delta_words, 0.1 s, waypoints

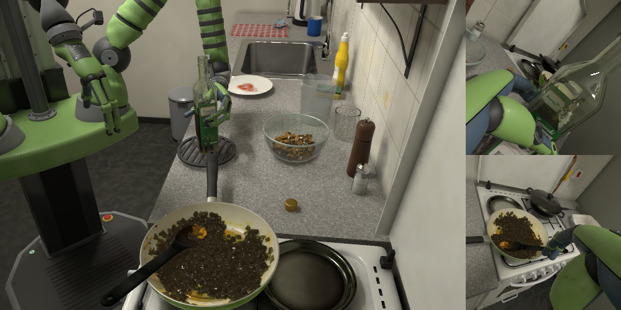R -284 387 739, 0 100 0, 62 0 -78, 118, tips 15 -28 141, 23 110 144, 6 110 144. L -102 535 1008, -60 27 -75, -78 1 63, 65, tips 14 -3 147, 23 -82 143, 7 -84 144. Camera 667, 0 55 83, 100 0 0

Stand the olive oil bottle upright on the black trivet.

R up 1 tipaway 0 L down 4 tipaway 0 close 16t500475501i498519496m499511497
